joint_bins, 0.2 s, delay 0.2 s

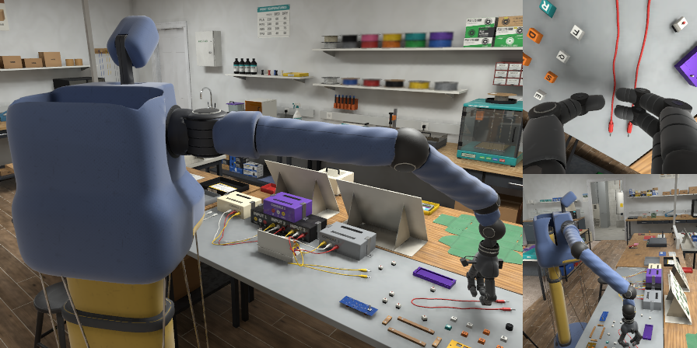R joints 92 93 -134 54 -54 22 54, 273 -1127 50, 0 0 -100, 100 9 0, 14, tips 0 -19 159, 15 18 160, -15 18 160. Torso joints 905. Base. Camera -1071 -642 890, 93 19 -30, 20 -98 -1

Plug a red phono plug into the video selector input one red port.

114 117 116 113 152 150 142 24 128 128 128 128 128 128 128 128 128 128 128 128 128
